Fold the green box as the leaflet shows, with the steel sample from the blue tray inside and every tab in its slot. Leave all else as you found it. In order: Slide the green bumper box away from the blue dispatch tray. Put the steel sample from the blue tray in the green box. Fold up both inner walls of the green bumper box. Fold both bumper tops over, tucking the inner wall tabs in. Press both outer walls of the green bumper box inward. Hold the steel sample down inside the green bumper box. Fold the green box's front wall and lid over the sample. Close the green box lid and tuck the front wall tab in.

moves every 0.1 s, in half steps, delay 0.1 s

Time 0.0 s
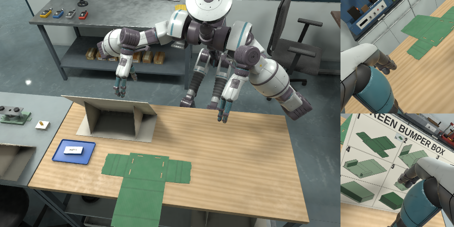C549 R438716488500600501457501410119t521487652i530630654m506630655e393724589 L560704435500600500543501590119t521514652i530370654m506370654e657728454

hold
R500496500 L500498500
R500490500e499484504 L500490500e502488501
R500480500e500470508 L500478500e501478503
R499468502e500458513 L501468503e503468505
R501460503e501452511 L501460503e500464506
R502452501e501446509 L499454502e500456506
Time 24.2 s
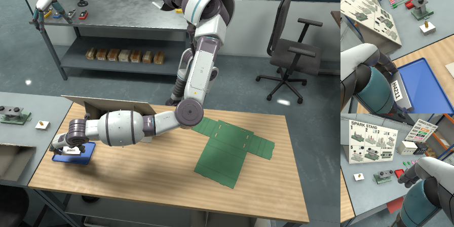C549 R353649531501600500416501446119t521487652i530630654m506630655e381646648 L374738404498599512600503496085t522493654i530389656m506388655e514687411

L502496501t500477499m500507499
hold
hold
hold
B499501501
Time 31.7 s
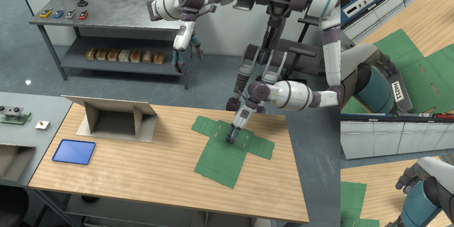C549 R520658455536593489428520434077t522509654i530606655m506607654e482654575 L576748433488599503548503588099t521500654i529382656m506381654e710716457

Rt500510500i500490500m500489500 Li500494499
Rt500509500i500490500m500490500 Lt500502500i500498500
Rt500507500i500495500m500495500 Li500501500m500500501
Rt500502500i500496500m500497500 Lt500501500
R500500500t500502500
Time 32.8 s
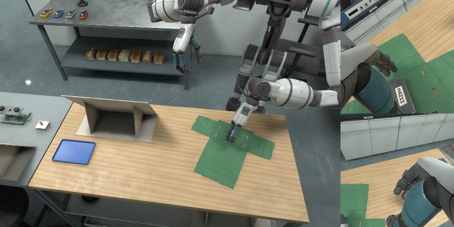C549 R520658454538592488427522436050t521523653i530593655m506593654e482654574 L575746433488599503548503588109t521507653i529378655m506377655e709715456

hold
R501504496498506493500 L506500495499504502500t500497500i500502500m500503500e513490493
R503512490499518483500 L516498490497514501500t500493500i500506500m500506500
R505520485500526475500 L526498485497524503500t500490500i500509500m500509500
R507522483500530473500 L530498484497528503500t500489500i500510500m500511500
R505524483500532473500 L531498480497528503500t500489500i500510500m500511500
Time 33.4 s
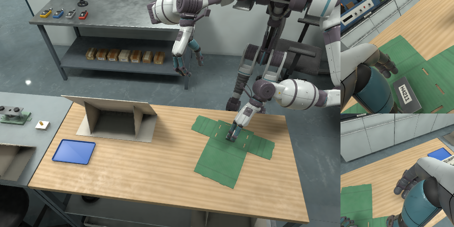C549 R521661451548585481422533447050t521523653i530593655m506593654e483657574 L579746431487599503559505581090t521497653i529387655m506386655e717711454

R505520485500532473500 L529496482497528503500t500489500i500510500m500511500
R502522486500530473500 L528496484499528504500t500489500i500510500m500511500
R502522486500530473500 L528496484498528506500t500490500i500510500m500511500
R502524486502532473500 L529496482498528506500t500491500i500510500m500511500
R502522486504532474500 L531498482499528504500t500493500i500504500m500505500
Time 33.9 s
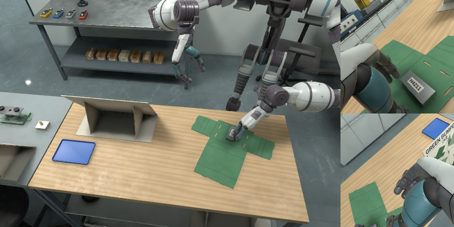C549 R523666447560573467420552470050t521523653i530593655m506593654e484663573 L586745427485599503576510564058t521481653i529403655m506403655e730702452

R500522485504532474500 L531498482497528503500t500498500i500504500m500504500
R500524487504532474500 L530498484497528503500t500498500
R499524489504532474500 L528498484499528504500t500498499i500506499m500503499
R499522489503530476500 L528496484499528504500t500500499i500501500m500500499
R497524489505530476500 L529498482499528504500t500499500
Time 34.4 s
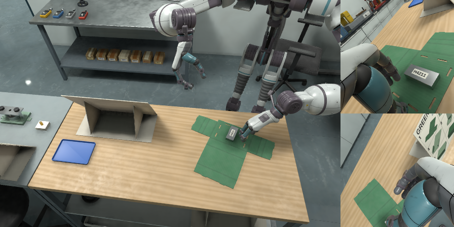C549 R523671443564560452429570493050t521523653i530593655m506593654e485668573 L594744423484599504589513543048t521477653i529409655m506408654e740693450

R497526489508532475500 L529498482499528504500m500499500
R497526491508532475500 L529498482499526504500t500500501e525456487
R497524491508532475500 L528498484497526503500e523460488
R496526492508532475500 L528498484497528503500e518466491
R495528494508532475500 L528498484497528503500e514476496
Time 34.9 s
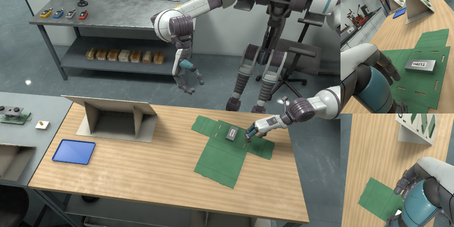C549 R522677440561551439445582514050t521523653i530593655m506593654e487672572 L600744420482598505596516523050t521477654i529407655m506407654e745685448

R497526495507532477500 L529496482499528504500
R497528495510532476500 L529498482499528502500
R497528495510532476500 L529498482497528501500
R495528494512532476500 L529498482497528501500
R497530497512532476500 L528498484497528503500
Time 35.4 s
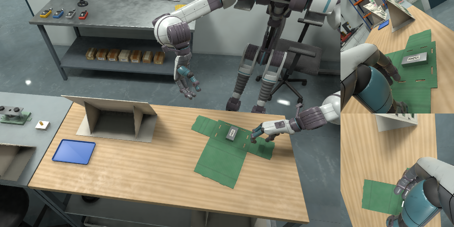C549 R521684439551544426473590535050t521523653i530593655m506593654e489678572 L608743415481598507598519496050t521477654i529407655m506407654e748680447

R496528499512532476500 L528498484497528503500
R496530499511532478500 L528498484497528503500
R496530499511532478500 L526496483499528502500
R498530499513532477500 L526498483499526502500
R497532501513530477500 L526498483497526501500
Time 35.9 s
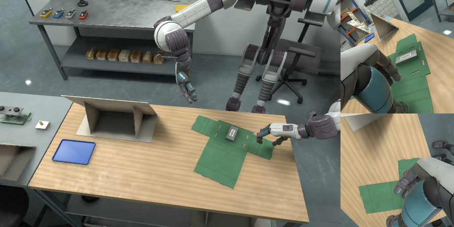C549 R519690438539543419499588547050t521523653i530593655m506593654e491681572 L614742412480598509594522474050t521477654i529407655m506407654e748681447

R497532501513530477500 L528498484496528501500
R499532504513532477500 L528498484497528503500
R499524504512526483500 L521498486499522502500
R499514502 L511500493500512500500
hold
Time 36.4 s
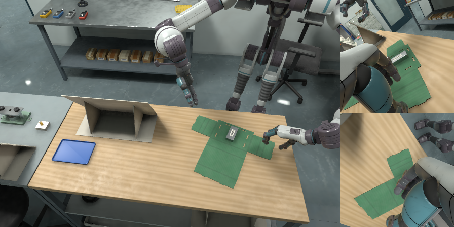C549 R519698438526547416527580553050t521523653i530593655m506593654e493686573 L620741408479597511586523454050t521477654i529407655m506407654e745682446

R500500500
hold
R500502500501502498500
R501512503507512492500
R501524504512524483500
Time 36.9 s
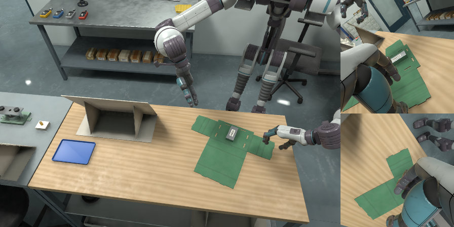C549 R519699439525548416530579553050t521523653i530593655m506593654e493686573 L620741408480597511586523454050t521477654i529407655m506407654e745682446

R500530506515530479500
R500532506517530478500
R503530505517530478500e511522497
R505530506517530478500
R504532508517532478500
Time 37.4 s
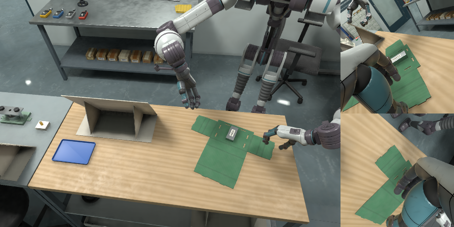C549 R518706440513555418555565553050t521523653i530593655m506593654e495689573 L620741408480597511586523454050t521477654i529407655m506407654e745682446

R504532508517532478500
R503532509517530478500
R505530510517528480500
R505528510519530481500
R508530509519530479500
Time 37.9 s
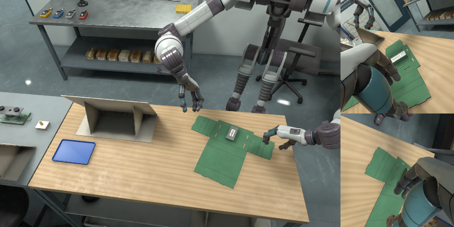C549 R519715443502568426580543542050t521523653i530593655m506593654e497694574 L620741408480597511586523454050t521477654i529407655m506407654e745682446

R508528509519530479500
R507530511519528479500
R509528511519528479500
R509528511521528479500
R509526511521530479500
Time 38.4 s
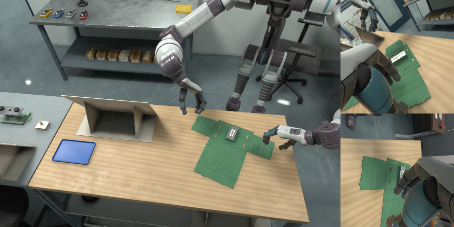C549 R521723446499579439594521525050t521523653i530593655m506593654e499698574 L620741408480597511586523454050t521477654i529407655m506407654e745682446

R509528511521530479500
R511528512521528479500
R512524510521528479500
R512522510521528479500
R513524511521528479500
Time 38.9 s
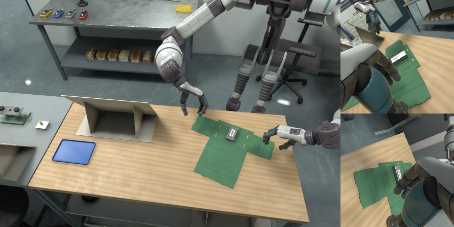C549 R523729449500589454600503505050t521523653i530593655m506593654e501700575 L620741408480597511586523454050t521477654i529407655m506407654e745682446

R513524512521526479500
R513522511523526480500e513518504
R512522510523528480500
R514522509523528480500
R513522511523528480500
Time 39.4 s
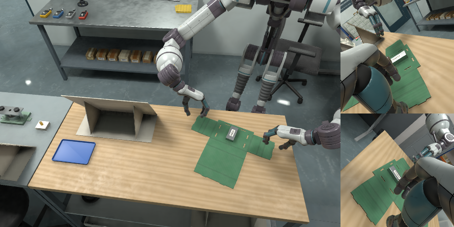C549 R527735453508596474596486477050t521523653i530593655m506593654e504705577 L620741408480597511586523454050t521477654i529407655m506407654e745682446

R513520511523526480500
R513520511523526480500
R513520511521524481500
R508514507514516488500
hold
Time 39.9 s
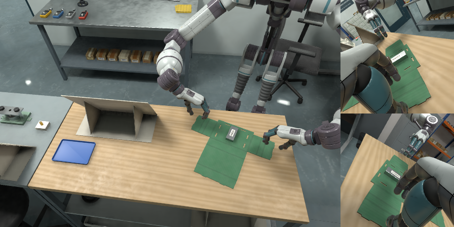C549 R531740456519598488587478456050t521523653i530593655m506593654e505707579 L620741408480597511586523454050t521477654i529407655m506407654e745682446

hold
hold
hold
R501536498500502500500 L491532503e488508498
R501570496 L481560507e477522499
R503574499 L481564507
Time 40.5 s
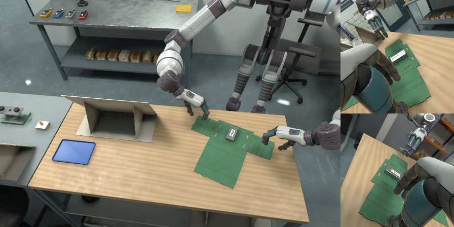C549 R531747456520598490586478454050t521523653i530593655m506593654e507709579 L619747409480597511586523454050t521477654i529407655m506407654e743684446

R501540496 L489538501
R501514498 L496516499
R504516501 L501520504
Lt499501500
Lt500501500
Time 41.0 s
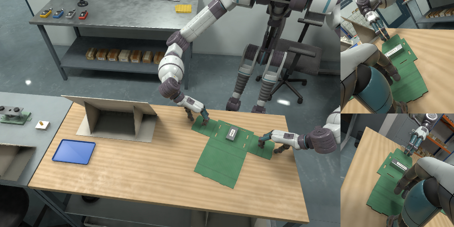C549 R532753456519597489586478454050t521523653i530593655m506593654e509711579 L618751409481598510586522454049t521476653i529407655m506407654e741686446

hold
Lt501502500
hold
Lt500503500
Lt500503501
R497498495
hold
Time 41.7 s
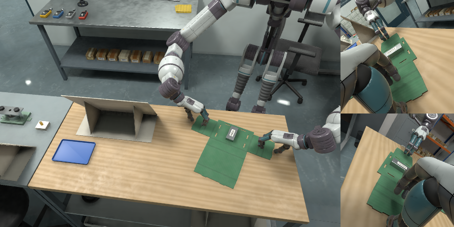C549 R532754456519598489586478454050t521523653i530593655m506593654e509711579 L617751409482598510586521454049t521476652i529407655m506407654e741686446

Lt501503501
Lt501504501
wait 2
R507500492 L491508508
R516502488 L482502511
R522502484 L476500516t501503501
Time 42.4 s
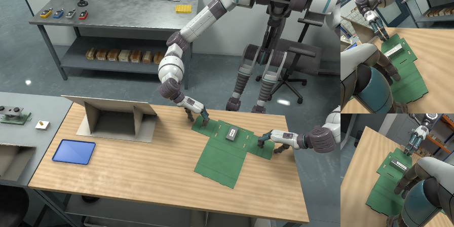C549 R533754455520597489586478454050t521523653i530593655m506593654e509712578 L616751410482598510586521454054t521481654i529407655m506407654e740686446

R524500484 L474502517t501499501
R523498486 L474504515t501498500
R520500490 L477504514t501496500
R515504492 L484506512t500492500
Rt500503500 Lt500491500
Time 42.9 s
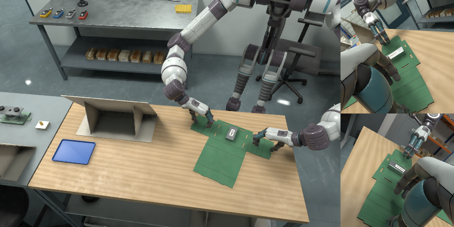C549 R538753452519598489586478453051t521521653i530593655m506593654e510712576 L611750412481598510586522454057t522485654i529407655m506407654e738687445

Lt500489499
Lt500488499
L495506503501502503500t500487498
Lt501488498
Lt501489498
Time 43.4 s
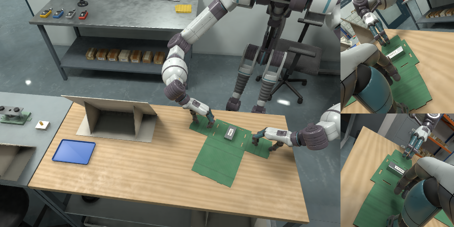C549 R538753452519598490586478453050t521523654i530593655m506593654e510712575 L611751413481598510586522453051t521478653i529407655m506407654e737688445

Rt500502499 Lt501490499
hold
R499500504 Lt500493499
R495492511 Lt500496499
R481488521t500499500 Lt499498500
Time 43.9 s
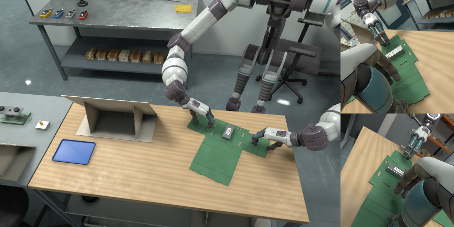C549 R538753452519598489586478453048t522525653i530593655m506593654e510713576 L610751413480597510586522453045t522472653i529407655m506407654e737688446

R452494533 Lt499500500
R438506537t500498501 Lt499501500
R454520526 Lt499502500
R480524510 Lt500502500
Lt500502500
